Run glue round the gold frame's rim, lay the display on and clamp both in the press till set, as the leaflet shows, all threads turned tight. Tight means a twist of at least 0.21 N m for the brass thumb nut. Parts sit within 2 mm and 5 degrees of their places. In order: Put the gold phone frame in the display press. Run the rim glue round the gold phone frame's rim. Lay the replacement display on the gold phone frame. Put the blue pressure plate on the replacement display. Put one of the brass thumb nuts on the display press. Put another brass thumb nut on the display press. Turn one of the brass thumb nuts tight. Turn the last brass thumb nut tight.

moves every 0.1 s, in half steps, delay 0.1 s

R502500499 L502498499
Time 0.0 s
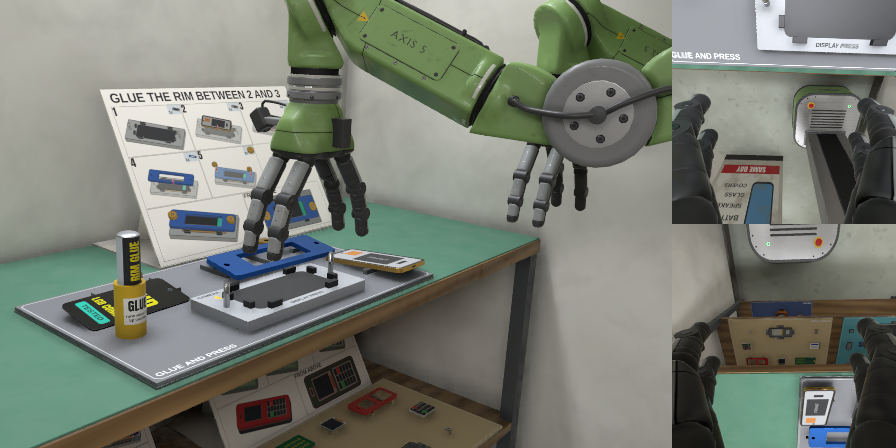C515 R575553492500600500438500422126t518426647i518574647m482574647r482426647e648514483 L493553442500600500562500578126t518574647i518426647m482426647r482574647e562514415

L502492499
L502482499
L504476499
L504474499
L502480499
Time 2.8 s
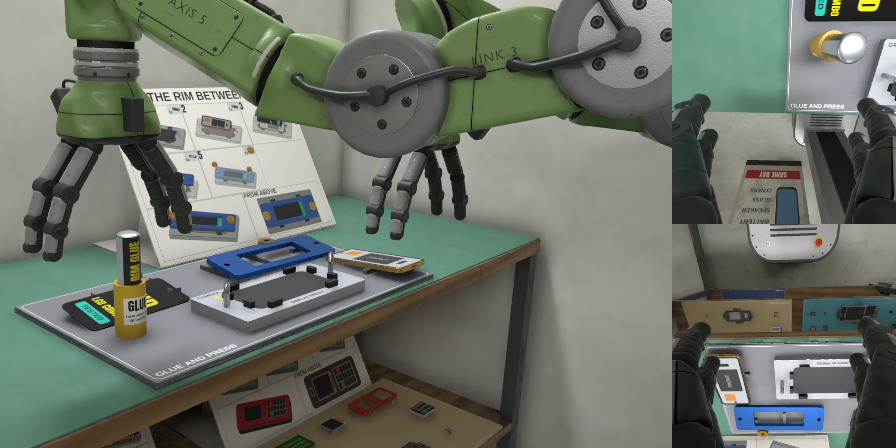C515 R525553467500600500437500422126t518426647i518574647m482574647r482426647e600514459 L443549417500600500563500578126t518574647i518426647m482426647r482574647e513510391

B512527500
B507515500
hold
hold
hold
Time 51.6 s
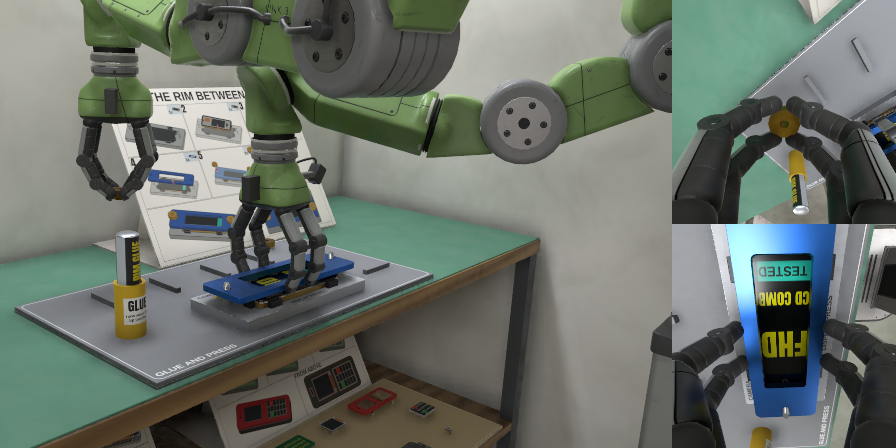C515 R481575472504600500578497437070t518457647i518543646m482543647r482457647e555520459 L427551481500600500598500517003t518509646i518490646m482491646r482509646e479495424

hold
R502500499
R502504499
R502508499t500503500i500495500m500495500r500505500
Rt500499500i500499500m500500501r500501500
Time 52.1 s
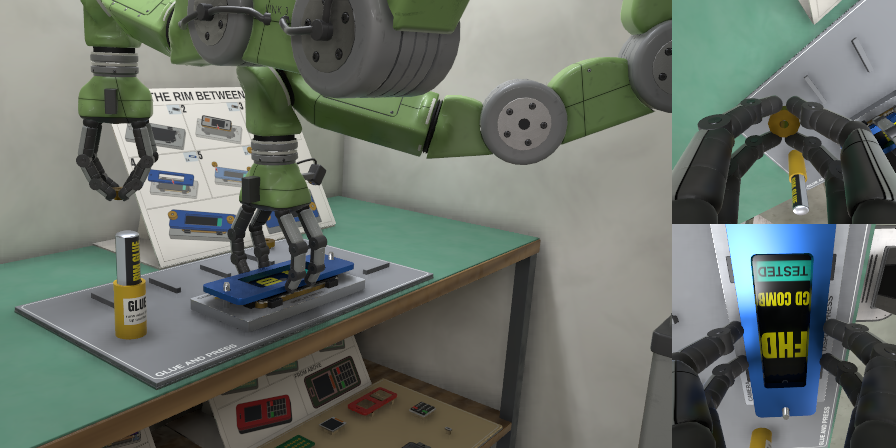C515 R481575472504600500578497437070t518457647i518543646m482543647r482457647e555520459 L427551481500600500598500517003t518509646i518491646m482491646r482509646e479495424

Ri500501500m500501500r500499500 Lt500501500
Rt500498500i500502500m500501500r500498500
Rt500498500i500502500m500502500r500498500 Lr500501500
Rt500497500i500503500m500503500r500497500
Rt500495500i500505500m500505500r500495500 Lt500499500m500501500r500499500
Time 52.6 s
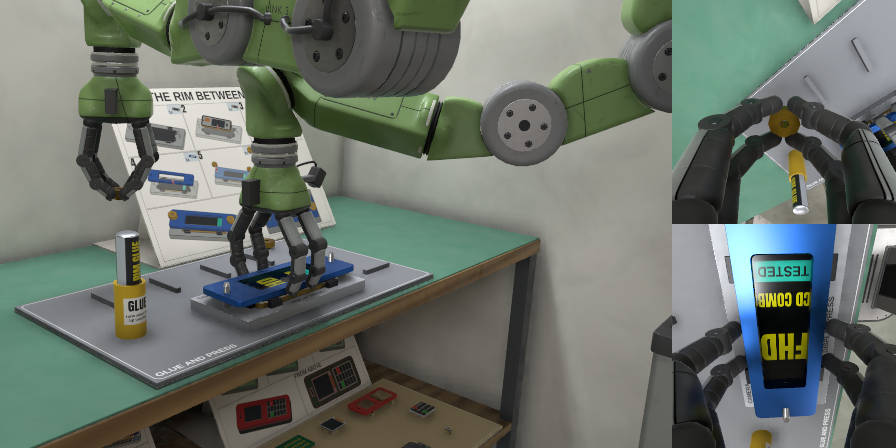C515 R481576472504600500578497437075t518455647i518546647m482545647r482455647e555521459 L427551481500600500598500517003t519510646i518491646m482491646r482509646e479495424

Lt500498499i500503499m500503499r500497499
Lt500497499r500496499
Lt500498499r500497499
Lt500499500i500501500m500501500r500498500
Lr500499500
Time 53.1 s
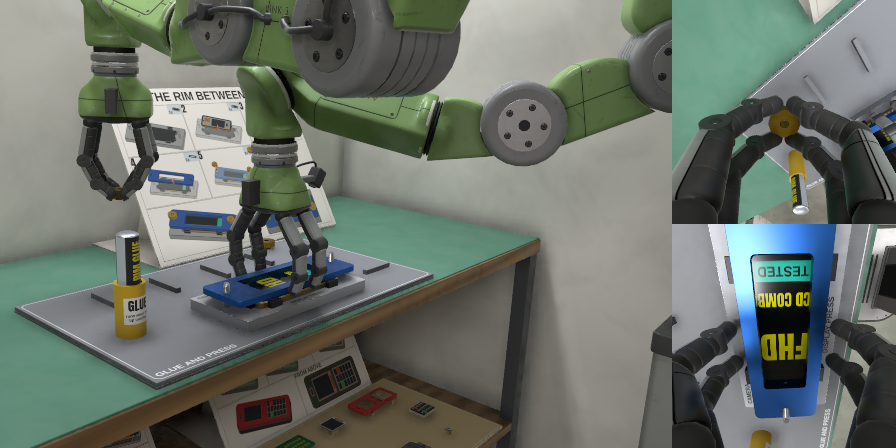C515 R481576472504600500578497437084t518450647i518550647m482550647r482451647e555521459 L427551481500600500598500517002t519509646i518491646m482491646r482509646e479495424

hold
Li500500499m500501500r500500499
R502486499 L509494495500498500500t499500500
R501464502500498500500 L517486488500492500500m500500499
R497452524500488500500t500507500i500494500m500495500r500506500 L538492475500482500500
R495456561500472500500t500513500i500489500m500490500r500511500 L562514459500472500500
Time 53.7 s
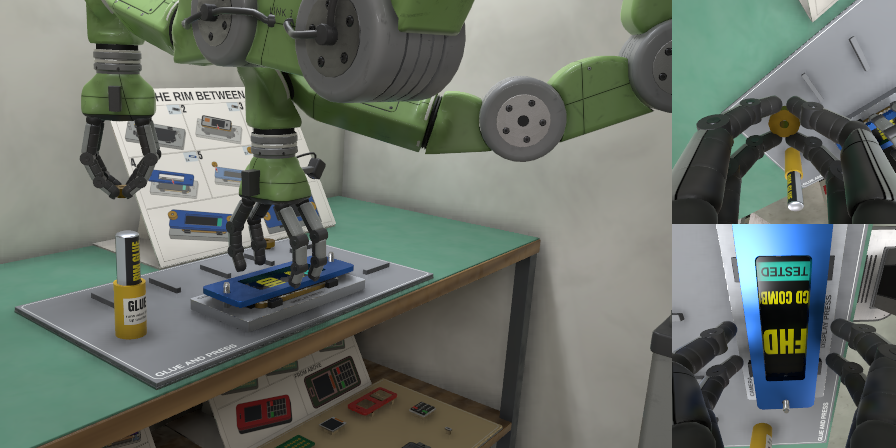C515 R481572472503600500579497438084t518450647i518550647m482550647r482451647e555519459 L429549479500600500598500521003t518509646i518490646m482491646r482510646e480495423

R490472592500458500500t500512500i500488500m500489500r500512500 L580536449500464500500i500501500m500501500r500499500
R487492607499450503500t500508500i500488500m500489500r500512500 L587544444500460500500t500498499i500503499m500503499r500497499
R482508613499448503500t500509500i500488500m500488500r500512500 L587544444499458498500i500504499
R483514615499448503500t500511500i500488500m500488500r500512500 L587544444497458499500i500503499e564538437
R483514615501446504500t500512500i500488500m500488500r500512500e463476554 L585544445497460499500e562550438
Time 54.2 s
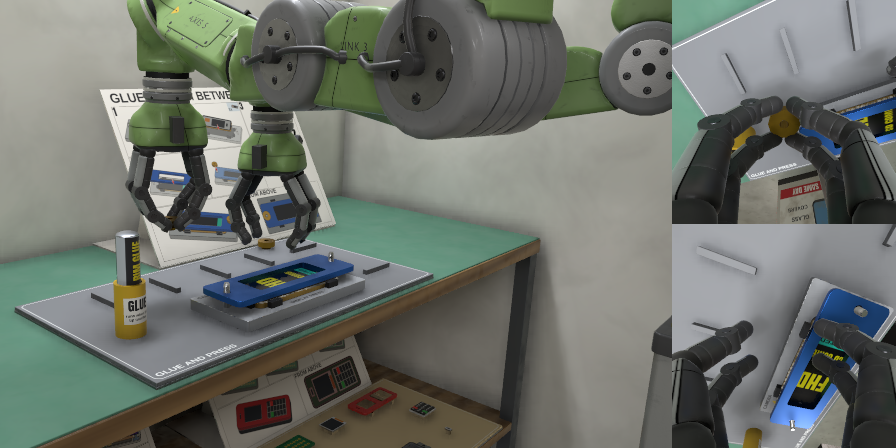C515 R477569500503600499597497477046t518469647i518531647m482532647r482469647e546512470 L451559465499600501584500555002t518509646i518491646m482491646r482509646e500506405

R483514617501446504500i500492500m500491500r500508500e464474558 L584546443497460499500t500499500m500502500r500498500
R483512615501448504500t500504499i500494499m500493499r500506499 L574538450499466498500i500502500
R484512612501448504500t500502500i500498500m500498500r500502500 L557534462499474498500
R486510599502454506500t500501500i500499500m500498500r500501500 L533522479499484498500t500499500i500501500m500501500r500499500
R488508578501464504500t500505499i500494499m500494498r500506499 L514512491
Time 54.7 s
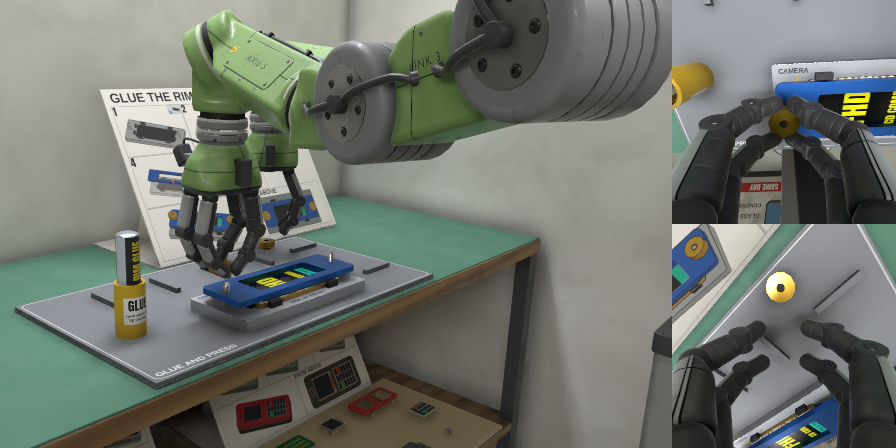C515 R472572528501600499597499523029t518478647i518523646m482523647r482478646e536505486 L467568455499600500567500574002t519509646i518491646m482491646r482509646e512513391

R491506551503476503500t500502500i500498500m500498500r500502500 Lt500500499
R497502522t500502499i500497499m500497499r500503499 Li500500499m500500499
Rt500505499i500493498m500493498r500507498 L503498497r500500499
Rt500501500i500499500m500499500r500501500 Lt500500501
Rt500503499i500495499m500495499r500505499 Lt500498500i500502500m500502500r500498499
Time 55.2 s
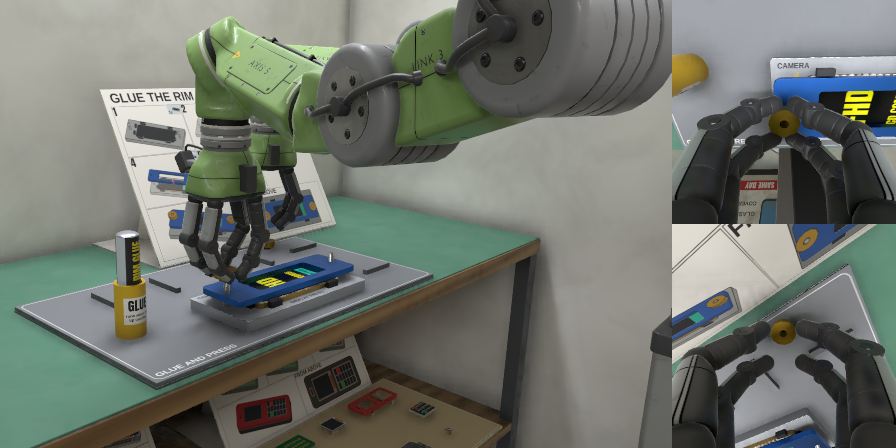C515 R471573535500600500594500533017t518483645i518516645m482516645r482484645e534503490 L467569454500600500566500575003t519510646i518491646m482491646r482509646e512513391

Rt500497501i500504502m500504502r500496502 Lt500495499i500507498m500507498r500493498
Lt500496498i500506498m500506498r500494498
R499500498 L500500500t500498499i500504499m500503499r500496499
L500500500t499500499i500502499m500501499r500498499
Rr500499500 Lt499500500i500501500r500499500
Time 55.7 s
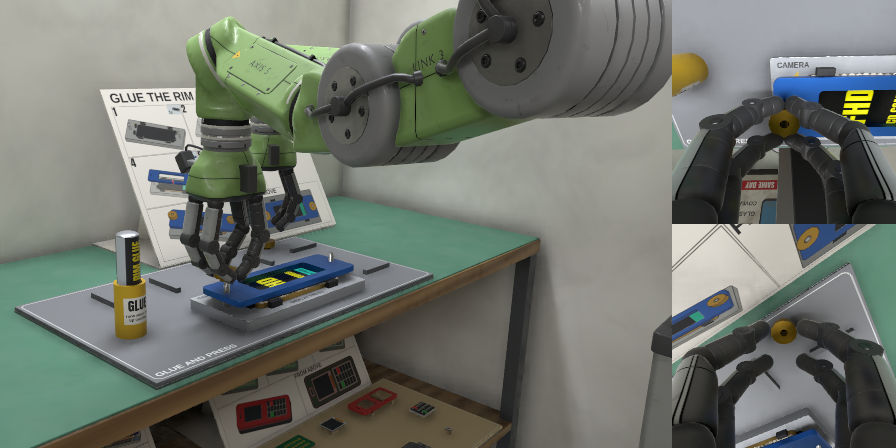C515 R471573535500600500594500533024t518480646i518520647m482520647r482481647e534503490 L467569455500600500566500575000t519508646i518492646m482492646r482508646e512513391

Lt499500500m500500499
L501498497i500499500m500500501r500500499
R502500499500498500500e495488504 Lt500501500r500500499e499490503
R502506499500490500500
R502514499500482500500 Lm500499500
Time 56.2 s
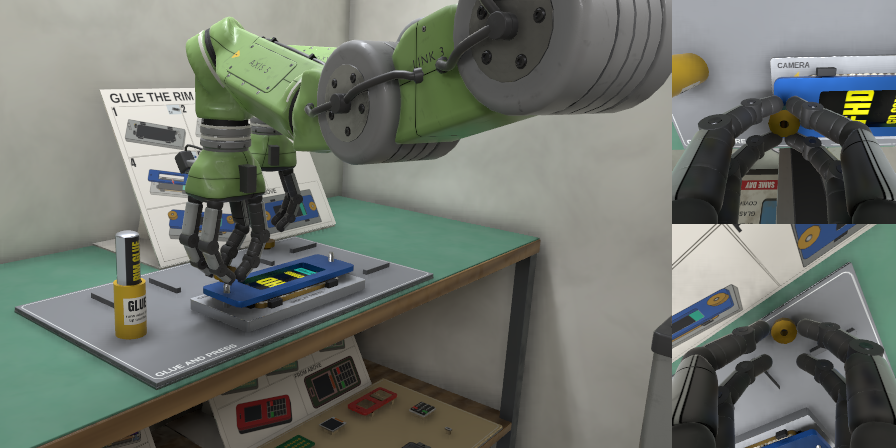C515 R471574535500600500594500535024t518480646i518520647m482520647r482480647e533501490 L467569455500600500566500575003t519509646i518491646m482492646r482509646e512511391

R504526499500480500500 Lr500500501
R502532499500484500500 Lm500500499
R502530499500490500500 Lt500499500i500502499m500501499r500498500
R502524499 Lt500498500m500502499
R502510499
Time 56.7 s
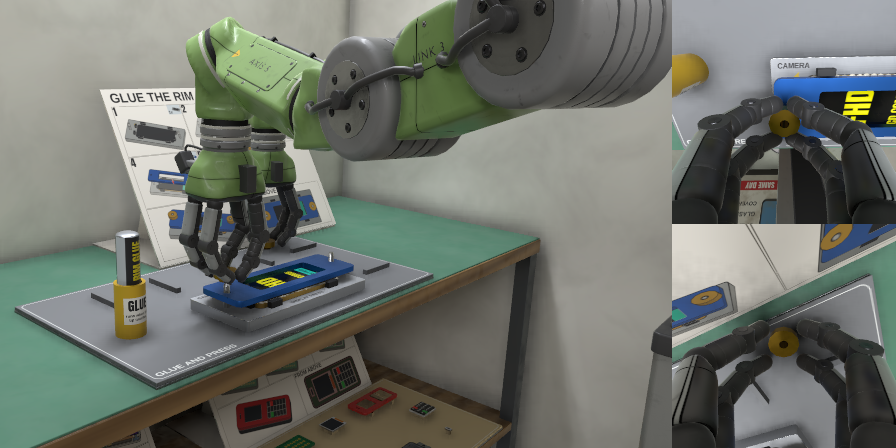C515 R471581535501600500589499546024t518480646i518520647m482520647r482480647e532503491 L467569455500600500566500575003t519510646i518491646m482491646r482509646e512511391

Lt500499500i500501500m500501500
R501498497 Lr500499499
Rt500502500i500497500m500497500r500503500
Rt500504500i500494500m500495500r500505500 Li500501500m500501500
Rt500504500m500494500r500505500 Lt499500500m500499500r500500501
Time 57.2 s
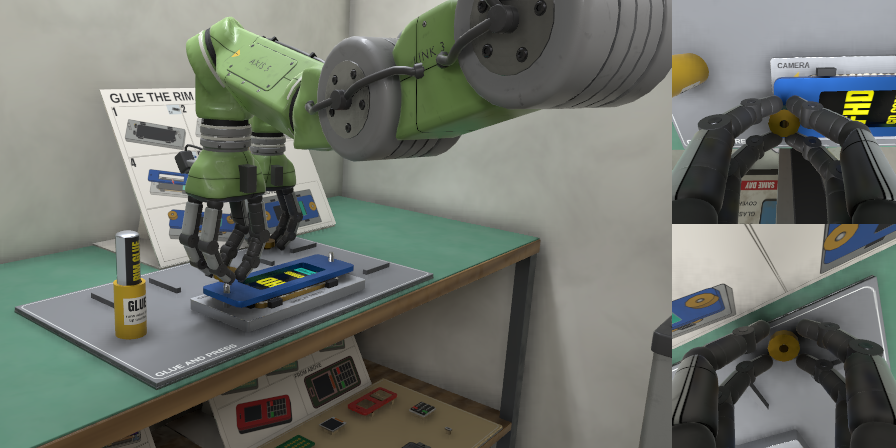C515 R471582535500600500589500546022t518481646i518519647m482519647r482481647e532504491 L467569454500600500566500575002t519509646i518491646m482491646r482509646e512511391

Rt500504500i500494500m500494500r500505500e504514499 Lr500500501
Rt500504500i500495500m500495500r500506500 Li500500499
Rt500504500
Rt500501500i500497499m500497499r500503499 Lr500500499
Rt500504499i500492497m500491497r500507497
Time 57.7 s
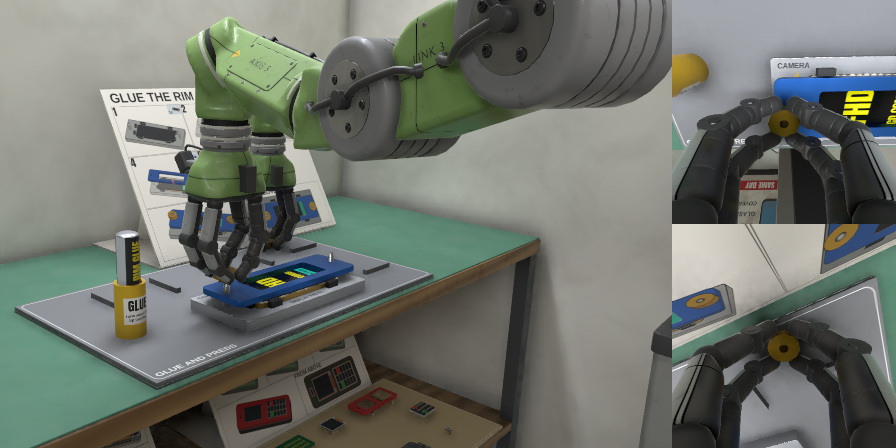C515 R471582535500600500589500546008t518487646i518511647m482512647r482488647e533505491 L467569454500600500566500575003t518509646i518490646m482490646r482509647e512511391

Rt500505498i500490496m500489496r500509496 Li500500501
Ri500493497m500492497r500507497
Ri500493497r500507497
Rt500504499m500495498r500506498
hold
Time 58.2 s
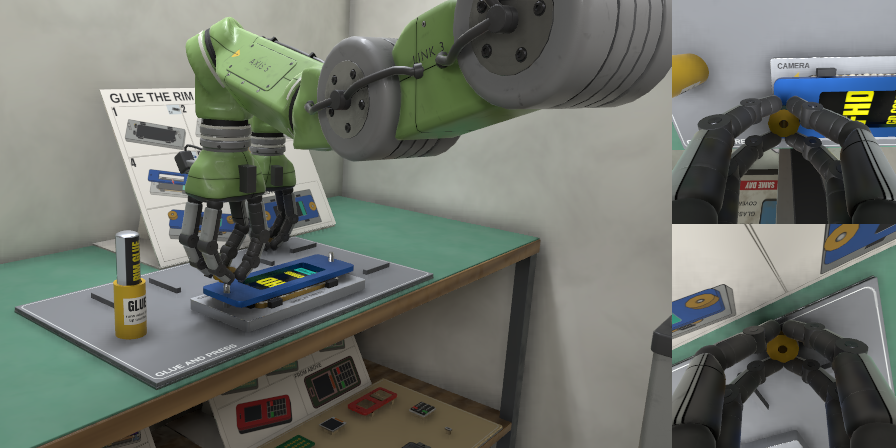C515 R471582535500600500589500546001t519490646i518507645m482506645r482492645e533505491 L467569455500600500566500575003t518509646i518490647m482490646r482509646e512511391

Rt500503499m500496498r500505498
Ri500497499m500497499r500504499
Rt499501499i500499499m500499499r500503499
hold
R504496499t499501500i500497499m500497499
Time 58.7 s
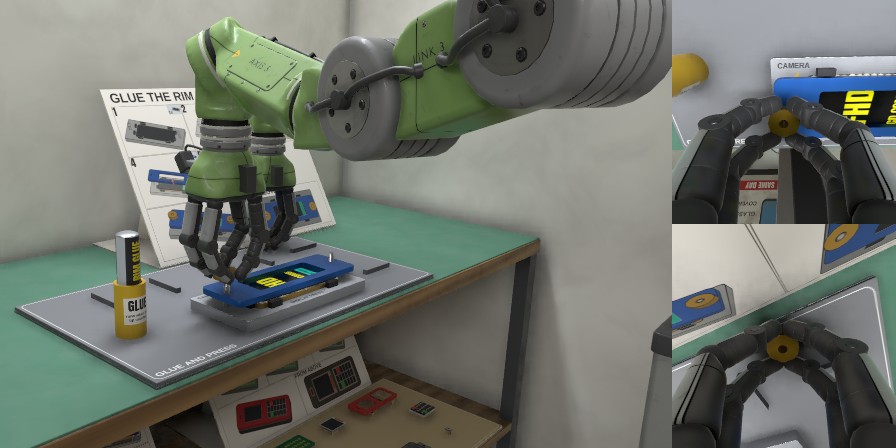C515 R471582535500600500589500546001t519491645i518507645m482507645r482492646e533505491 L467569455500600500566500575003t518509646i518490647m482490646r482509646e512511391

Rt500501500i500498499m500498499
hold
hold
R507480489501494502500
R517464475501486502500
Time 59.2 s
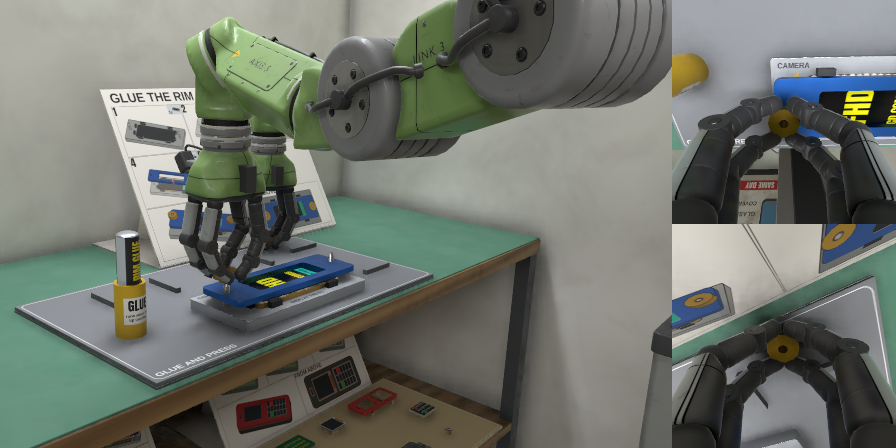C515 R471581535500600500589500546001t519491646i518507645m482507645r482492646e533505491 L467569455500600500566500575003t518509646i518490647m482490646r482509646e512511391

R536462448500470500500e541522459
R550468423499456498500
R561470409499446498500
R564470406499444498500i500498500
R564470406499442498500m500499500r500502500
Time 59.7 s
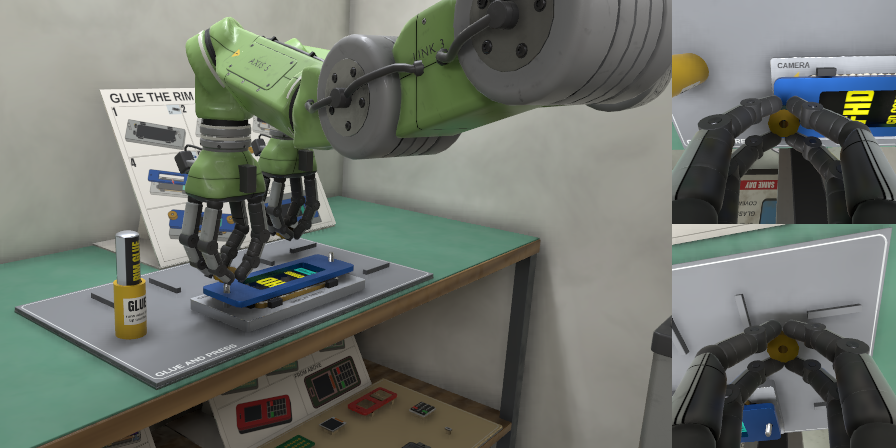C515 R483572517499600501565500576001t519491646i518507645m482507645r482492646e550510475 L467569454500600500566500575003t518509646i518490647m482490646r482509646e512511391

R562472406499442496500
R563472408499444496500t499500500i500499500e567506447
R557476412497446497500m500499500r500501499
R545496433497460497500i500501500m500500499r500500499
R528514457497474497500m500501500
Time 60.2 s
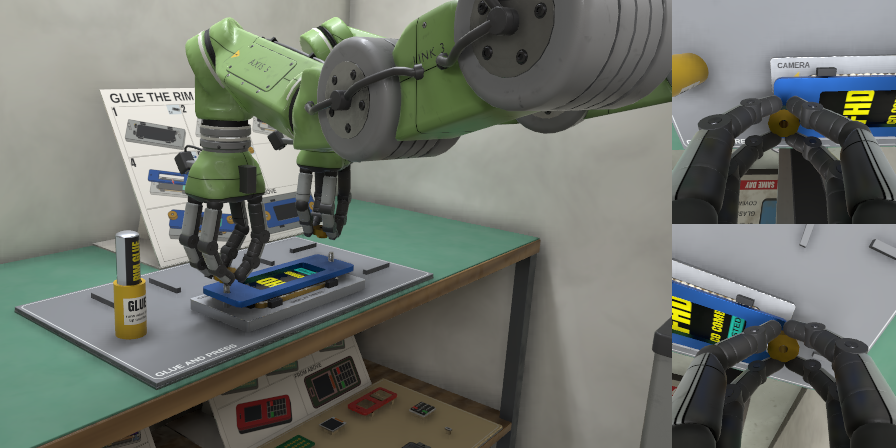C515 R497565497499600501526499596001t519490646i518508646m482508646r482492646e565512464 L467569454500600500566500575003t518509646i518490647m482490646r482509646e512511392

R515518480t500499500r500499500
Rt500500501i500499500m500499500r500501500e501528497
Rt500501499i500497499m500497499r500502499
Rt500502499r500503499
Re500512500
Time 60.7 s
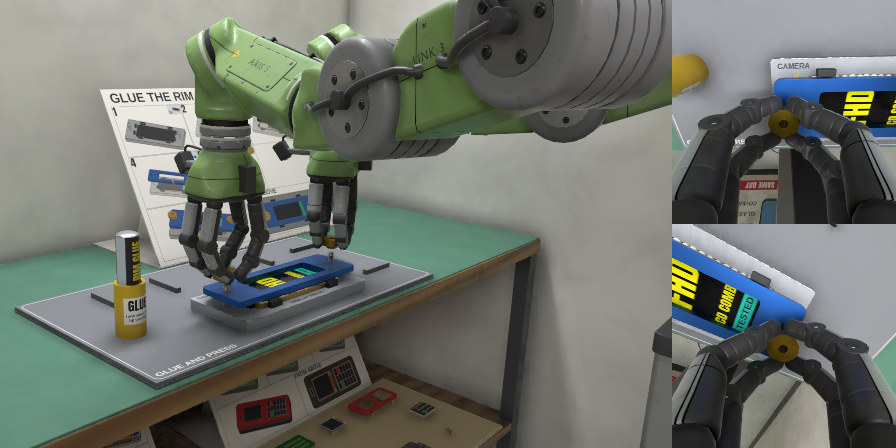C515 R499568494500600500519500598002t519490646i518508646m482508646r482492645e569514461 L467569455500600500566500575003t518509646i518490647m482490646r482509646e512511392

Rt500501500i500498499m500499500r500502500
Rm500498499
R502500499
R499504498m500499499 L504500499
R499506498t499500500i500499500r500501499 L505502496
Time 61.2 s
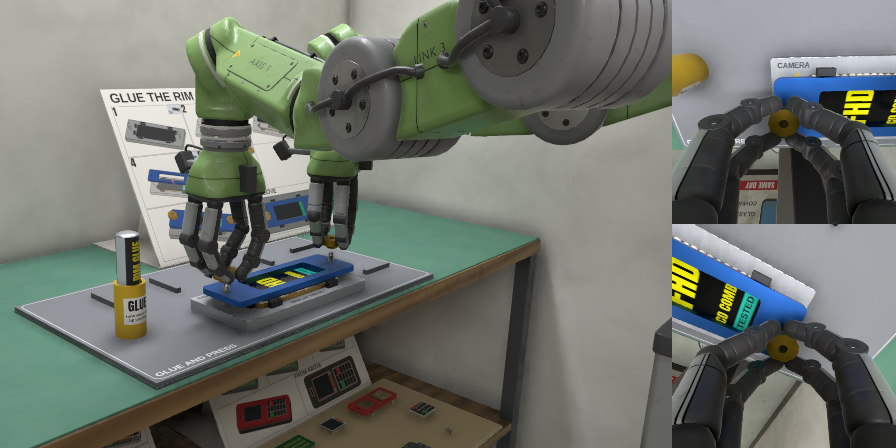C515 R499569493500600500519500598002t519490646i518508646m482508645r482492646e569515461 L467569454500600500566500575003t518509646i518490647m482490646r482509646e512511392

R501510496503500501500i500501500m500501500 L505506496
R501512497r500500499 L503510497
R503516497r500499500 L502514499
R502516499i500499500m500499500r500500501 L502516499
R502510499t500501499i500497499m500498499r500502499
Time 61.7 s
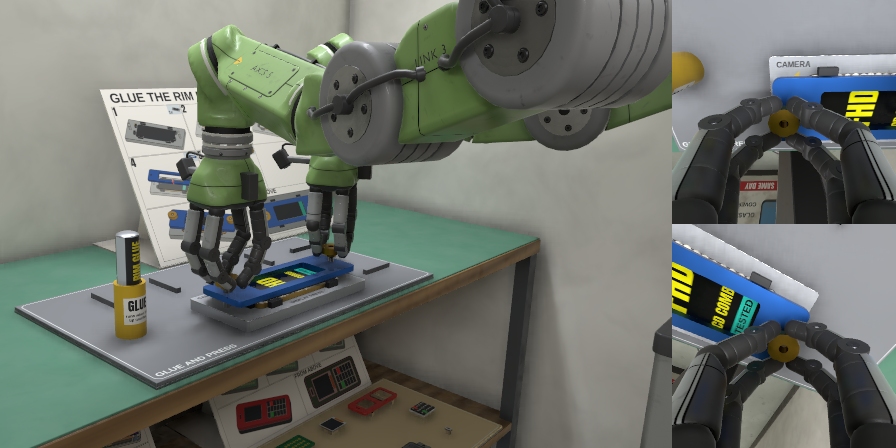C515 R499572493500600501519499598003t518490646i518509646m482509645r482492645e569516461 L468572454500600500566500575003t518509646i518490647m482490646r482509646e512512391

Rt500502499m500497499r500503499
hold
Ri500497499m500497499r500503499 L501502497
R502500499500506500500 L501502497500506500500
R502500499500546500500 L501500497500546500500
R501500497500590500500 L501500497498588501500
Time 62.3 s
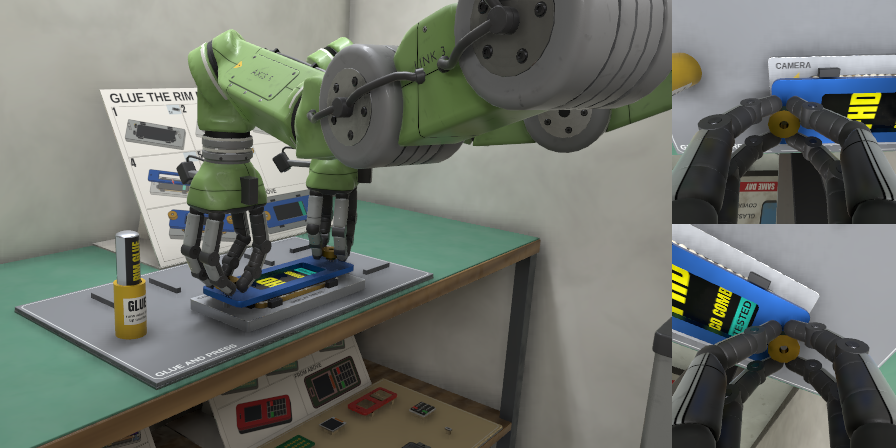C515 R499573493500600501521499598001t519491646i518508646m482508645r482492646e569517461 L468572454500600500567500574003t518509646i518490647m482490646r482509646e512513391

R499500498501614502500m500497499r500503499 L501500497498612501500
R501500497501618502500 L501500497500618500500
R502500499501618502500 L501500497500618500500
R500500500498618501500 L501500497500618500500
R500500500498618501500 L501500497498618501500
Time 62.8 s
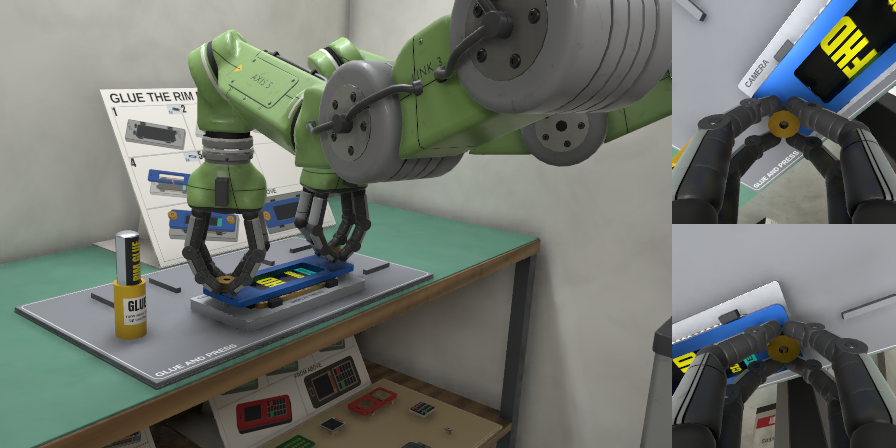C515 R499573493500600501595500533000t519491646i518507645m482508645r482493645e569522461 L468573454499600500598501481003t518509646i518490647m482490646r482510646e512517391

R499500498500618500500t500501500r500502500 L501500497498618501500
R501500497501618502500i500499500m500498500r500501500 L501500497497618499500
R502500499501620502500 L501500497499618498500
R502500499500618500500t499500500i500500499m500499500 L501500497500616500500
R500500500500618500500i500501500r500499500 L501500497500616500500
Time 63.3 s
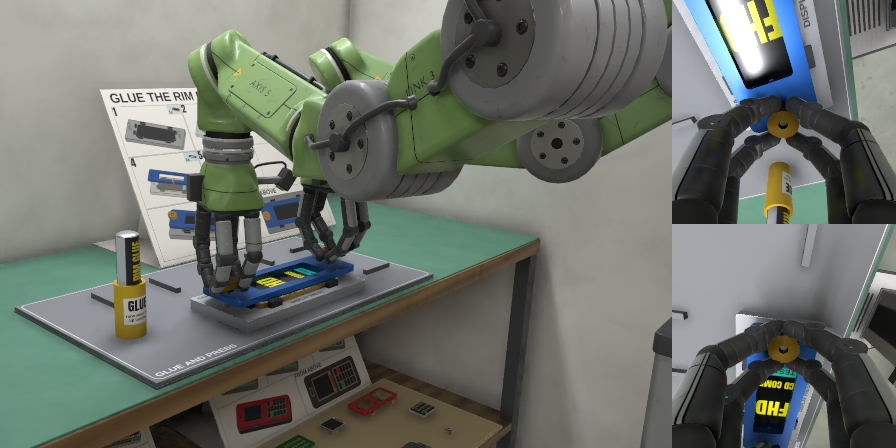C515 R499573493499600501582501442000t519491646i518507645m482508646r482493646e568526461 L468573454500600500543500410003t518509646i518489647m482490646r482510646e512520392

R499500498500620500500t500499500 L502498499498618501500
R501500497500620500500i500501501m500500499 L500498500500618500500
R502500499498618501500m500501500 L502498499500618500500
R502498499499618503500m500499500 L502498499500618500500
R502498499501618502500t500502499i500498499m500497499r500502499 L502500499498618501500
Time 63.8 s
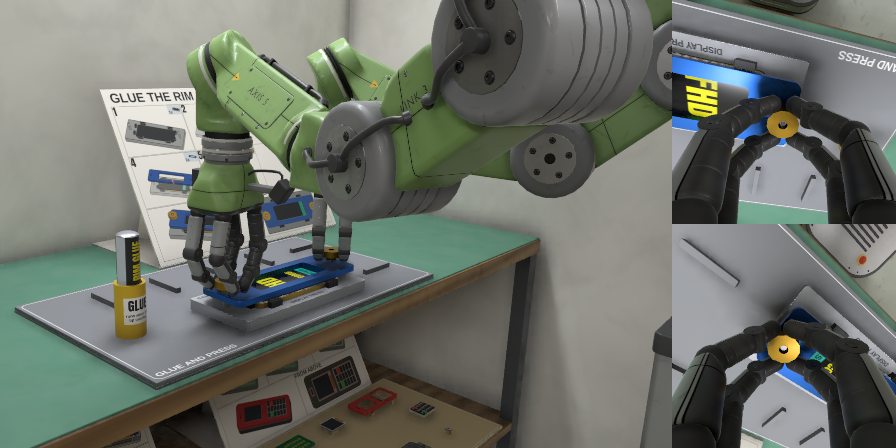C515 R499573493500600500480500402002t519490646i518508646m482509646r482492646e567532462 L468573454500600500435500424004t518509646i518489647m482490646r482510646e511525392

R502500499500618500500i500497499m500496499r500503499 L502500499498618501500
R502500499500618500500 L502498499498618501500
R502498499500618500500e494506502 L501498497500618500500
R499498498501620502500t500502500 L503498497500618500500
R502498499499620503500e498498501 L503498497500618500500
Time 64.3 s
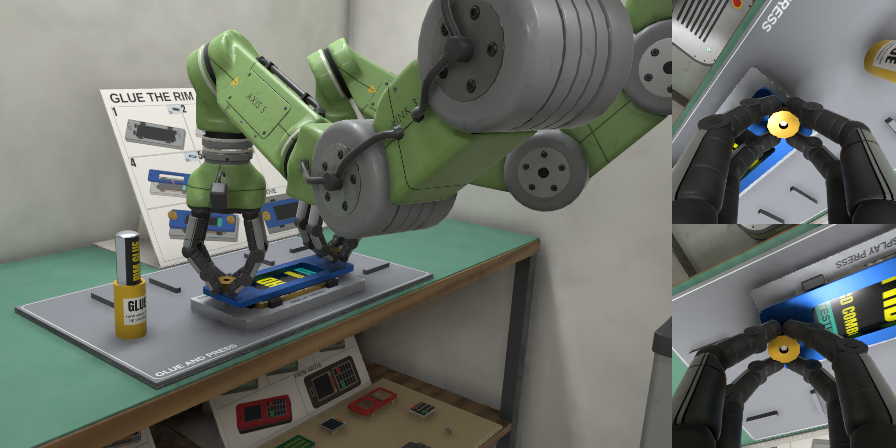C515 R499573493500600501405500468000t519491645i518507645m482508646r482493645e566535462 L468573454500600500402500518004t518509646i518490647m482490646r482510646e511529393

R502498499499618503500t500501500 L501500497498618501500
R502500499500618500500i500499499m500498499r500502499e500492500 L501500497498618501500t500500499r500499500e494522508
R501500497500620500500t500499500i500502500m500500499r500499500 L501500497500618500500t500502500i500499499m500499500r500501500
R501498497501604502500t500495501i500506501m500505501r500495501 L501498497500602500500t500504500i500496500m500495501r500504500
R502500499501528502500t500493501i500509501m500508501r500492501 L502500499500526500500t500506500i500494500m500493501r500506500
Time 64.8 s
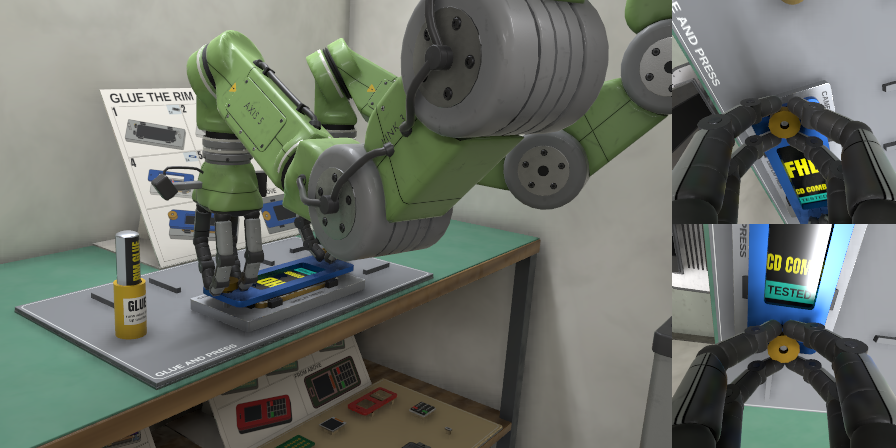C515 R499573493500600501419500559000t519491646i518507645m482508646r482492645e566534462 L468573454500600500457500590005t518511646i518490647m482490646r482511646e510533394

R502502499500442500500t500493501i500509501m500508501r500491501 L502500499500442500500i500494500
R503502497499392498500t500496500i500507501r500492501 L502500499500392500500t500504500m500496500
R501500497499378498500i500503500m500502500r500497500 L502500499500378500500t500501500
R501500497499374498500 L502500499502374499500
R502500499500374500500r500501500 L502500499502374499500
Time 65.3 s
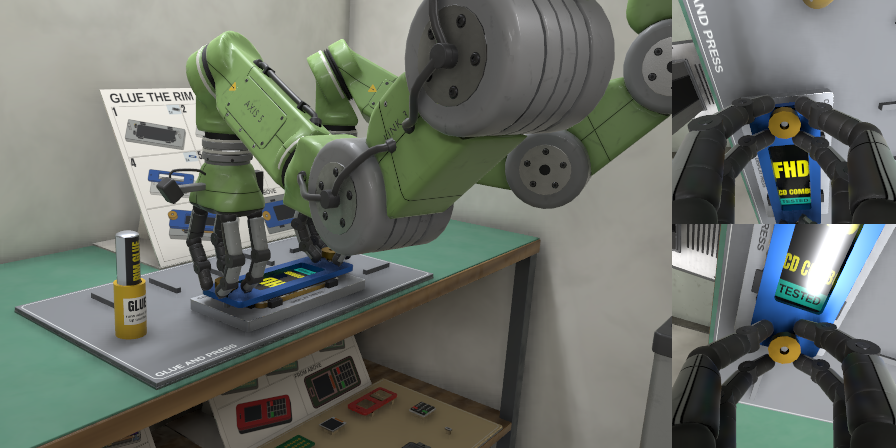C515 R499573493500600501401500511018t519483647i518517646m482516647r482483647e566532462 L468573454500600500417500556018t518517646i518483646m482483647r482517647e511530393

R502500499500374500500i500499500 L501498497500374500500
R502500499500374500500 L502498499500374500500
R501500497500374500500 L502498499500374500500
R501500497500374500500m500502501e504474499 L502500499500374500500e500488500
R501500497499374498500 L501498497500374500500
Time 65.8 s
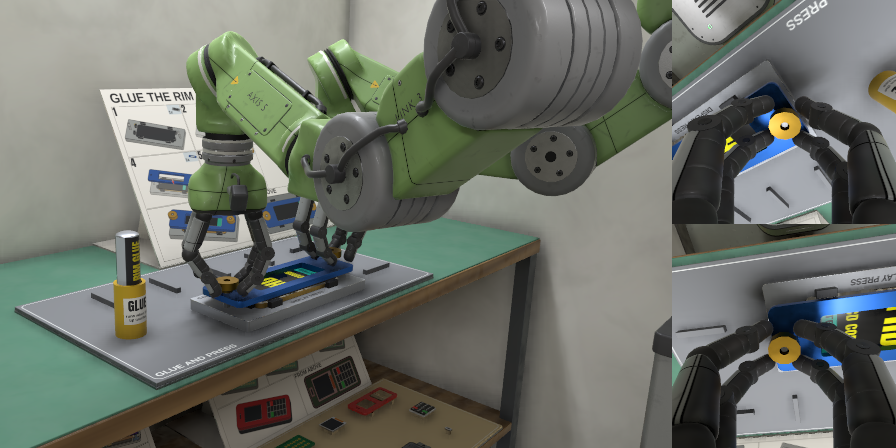C515 R499573493500600500438500422018t519483647i518516646m482515646r482483647e567529462 L468573454500600500408500460018t518517646i518483646m482483647r482517646e511525392

R501498497500374500500 L500498500500374500500
R499500498500374500500r500507498 L501500497500374500500
R498500494500372500500m500502500r500513497 L499498498501374502500
R499502492499372498500r500516496 L501500496501374502500
R501502491499372498500r500520494 L501498497502374499500
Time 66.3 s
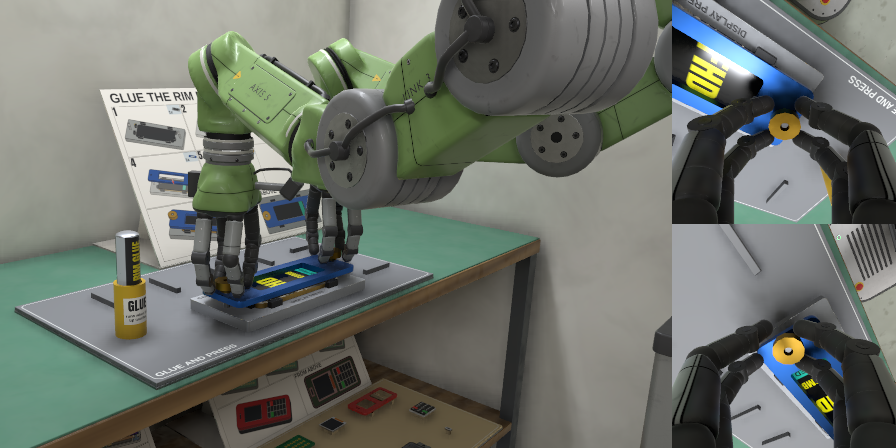C515 R499573494500600501542501409017t519483647i518516646m482518647r482470650e568524461 L468573455500600499496499400018t518517646i518483646m482483647r482517646e512521392

R505502490499374498500m500499500r500522494 L501498497502374499500
R508502491497374499500r500526493e504494499 L501498497500374500500e500486500
R509504489497372497500m500497500r500533491 L503498497501376502500
R509504489499370496500r500542488 L505498496501374502500
R511506482497368497500m500492498r500553485 L504498494500374500500e498496501
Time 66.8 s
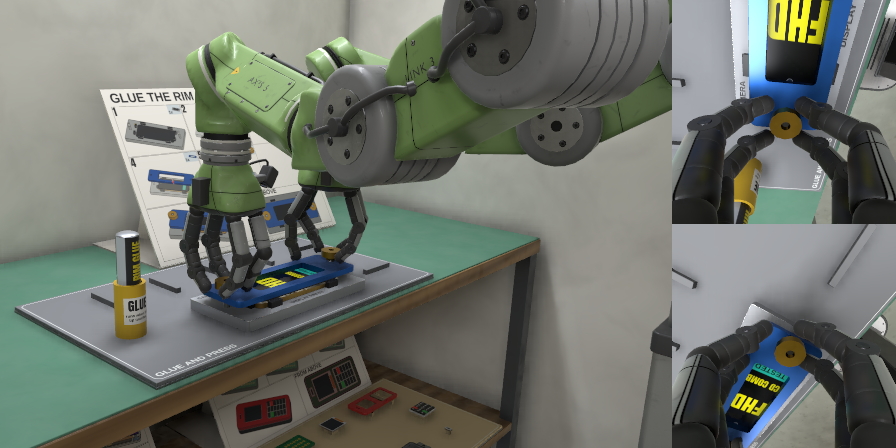C515 R498572495499600502600501496018t519483647i518516646m482522648r482453651e568520461 L467573455500600500588500452017t518517646i518484646m482483646r482517646e512516391

R509504489501368497500t500503500i500498500m500496498r500501498e500492500 L504498494502374499500t500498500i500501501m500503500e497506503
R501500497501372497500t500505500i500496501r500459504e494500502 L499498498503374501500t500496500i500504500m500505500e497504503
R499500504500372500500i500496500m500503500r500452505e494504502 L499500503500374500500t500496500i500499500e499500503
R499500504498372501500t500504498i500493497m500493498r500493501 L499500503500374500500t500501500i500501500m500502500
R502502499500390500500t500515492i500476487m500474488r500545486 L500500500500390500500t500488495i500518492m500517492r500482493
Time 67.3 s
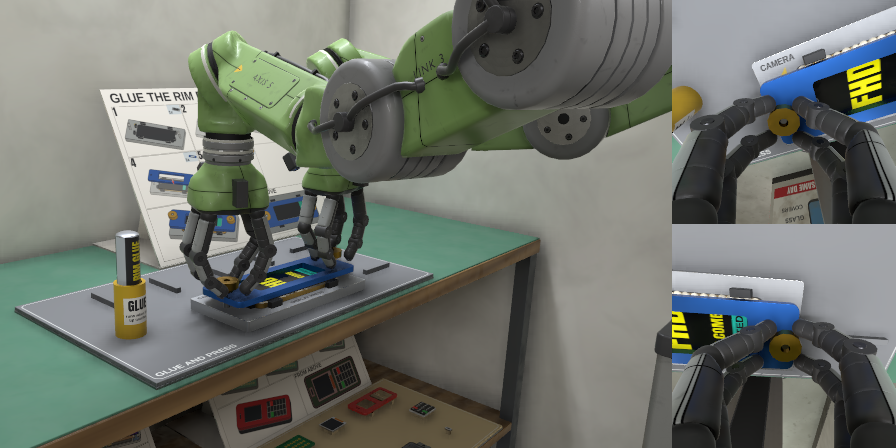C515 R499573493500600501545500589012t519487647i518514647m482517646r482463648e569519461 L468573454500600500581500558013t518514646i518485647m482487647r482517646e512516391

R503500497502472499500t500525484i500464476m500460476r500566472e502480499 L503498497500474500500t500478488i500534482m500531481r500466482e500492500
R503500495500562500500t499525484i500466475m500463474r500556469 L503498497500564500500t500472483i500539473m500539472r500460474
R501496496500614500500t499523486i500469478m500467477r500535478 L502496499500614500500t500479488i500531480m500530480r500470481
R501496496500628500500t498521487i500470480m500471481r500526484 L502494499500626500500t499488494i500523487m500520489r500479488
R499496496500628500500t498520488i500472482m500473483r500524485 L502494499502628499500t498491496m500519490r500479489
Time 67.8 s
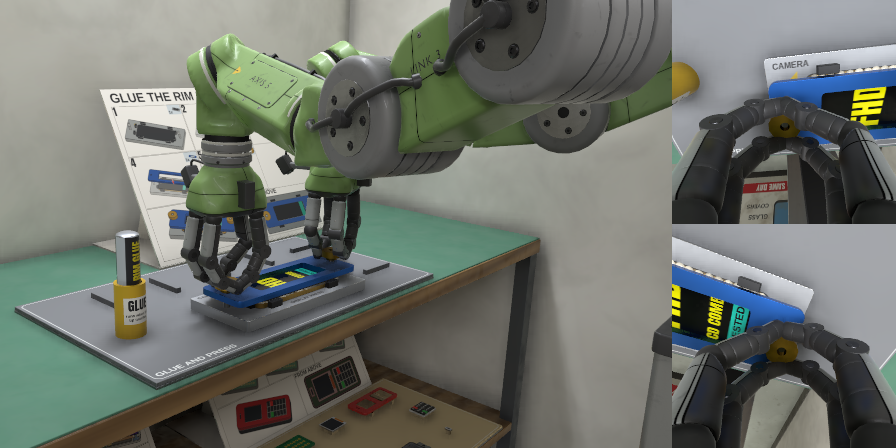C515 R499574493500600500542500591000t520494642i518504641m482504641r482498640e569517461 L468574454500600500580500560000t520501641i518495642m482499641r482504642e512515391

R499496496501628502500t498519490i500473484m500474484r500523486 L504496499502628499500t498494497i500520489m500515492r500482491
R497496497501628502500t498518490i500475485m500476485r500520487 L504496499500628500500t498496499i500516493m500511495r500486494
R497496499500628500500t498516492i500477487m500478487r500518489e494510502 L504496499500628500500t498499500i500511495m500506497r500491496e497524505
R497498499500628500500t498515493i500479489m500480489r500516491 L504496499500628500500t498501501i500508497m500503499r500494498
R498498501502628499500t498512494i500482491m500483491r500513493 L504498499500626500500t498503501i500505498m500499500r500496499
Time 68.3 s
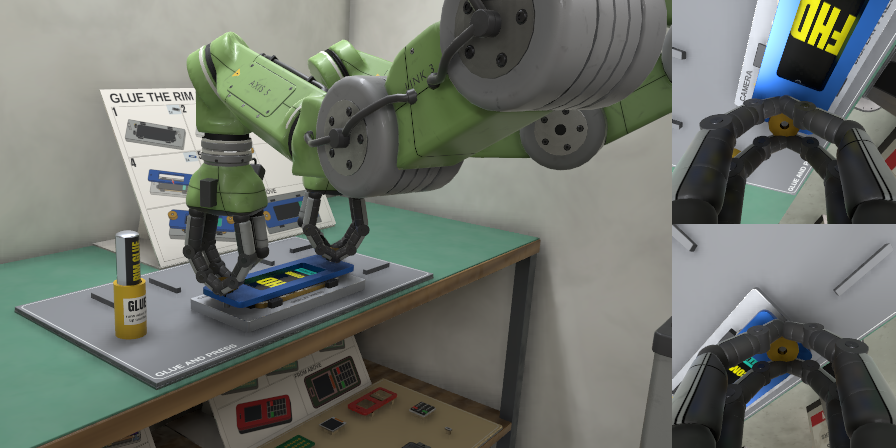C515 R500573493500600500600500492000t520494644i518504643m482504642r482499641e569522461 L467573454500600500584500446000t520501643i518494645m482499643r482506644e512521392

R498498501502628499500t498511495i500484493m500486493r500510495 L504498499500626500500t498504502i500503499m500498501r500498500
R498498501501628502500t498508496i500487494m500489495r500507496 L504498499500628500500t498505502i500502500m500497501r500499500
R500498500501628502500t498506497i500490496m500492497r500504498 L503498497498628501500i500501500m500497501r500500501
R501498502501628502500t498505498i500493497m500494498r500501499e496510501 L504500499498628501500t499504502i500501500m500496501r500501501e496522506
R501500502500628500500t498503498i500495498m500496498r500500501 L504500499497626499500i500501500r500502501
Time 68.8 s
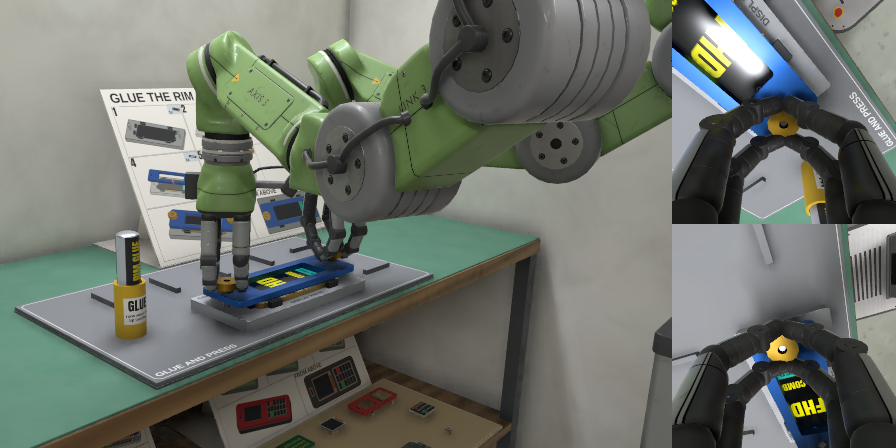C515 R499573493500600500547500412000t520494644i518505644m482505643r482498642e568526461 L468573454500600500500500400000t519505644i518492646m482496644r482506645e512524392

R501498502500628500500t498502499i500496499m500497499r500498501 L504500499499626498500t499503501i500499500m500496501
R501500502500630500500i500498499m500498499r500498501 L504500499500626500500
R503500501501630502500t499502499i500498499m500499500r500497501 L504500499500626500500m500497502
R503500501501628502500 L504500499500626500500r500501500
R503500501501628502500r500498501 L503500497500626500500m500497501r500501500
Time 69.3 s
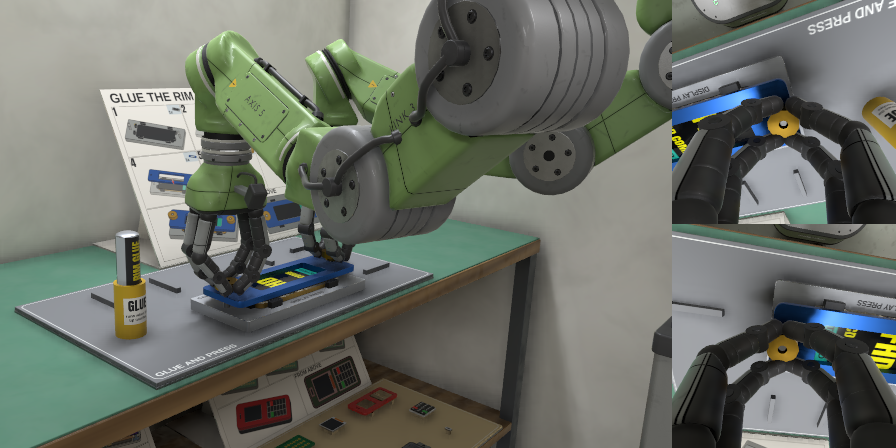C515 R499573493500600500442500419000t520493645i518506644m482506644r482496643e567530462 L468573454500600500410500456001t519509646i518491646m482494645r482508646e511529393

R504500499500628500500 L503500497500626500500
R504500499500626500500i500496499m500498499r500499501 L501500497499626503500
R504500499500626500500e496510501 L501500497499624503500m500498501e499508503
R504500499500626500500i500497499 L501500497500624500500t500501500
R503500497501626502500t500501500i500499500m500499500r500499500e502500499 L501500497500624500500t500503501i500498501m500497501r500502501
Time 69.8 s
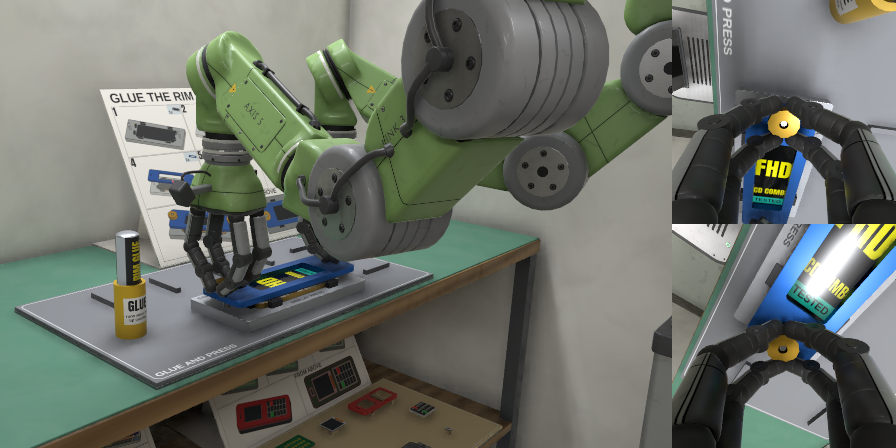C515 R499573493500600500401500516000t520493645i518507644m482506644r482496643e566534462 L468573454500600500421500561002t519509646i518491646m482492645r482509646e510532394

R501500497501618502500t500499500i500501500m500501500 L502498499500618500500t500505501i500495501m500494501r500505501e499504503
R503500497500578500500t500498500i500502500m500502500r500498500 L502498499500576500500t500507501i500493501m500492501r500507501
Rt500498500i500502500m500503500r500497500 L502498499500530500500i500494500r500506500
R501498497500506500500t500497500i500502500m500503500r500496500 Lt500504500m500496500
Rt500496500i500503500m500504500r500495501 Lt500501500
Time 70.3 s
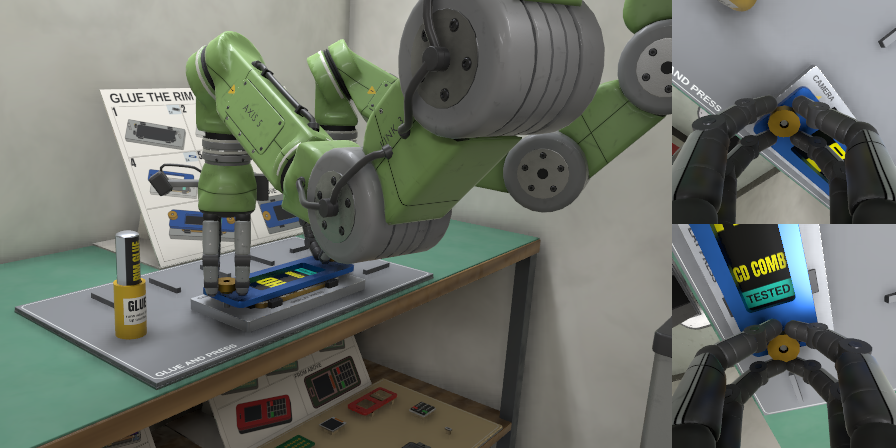C515 R499573493500600500442500581003t520491645i518509644m482508644r482495642e566535462 L468573454500600500487500599016t519516647i518484647m482485647r482516647e510533394

Ri500503500m500504500
Rt500499500i500503500r500496501
Rm500501500
Ri500502500 L501498497
Ri500501500m500499500
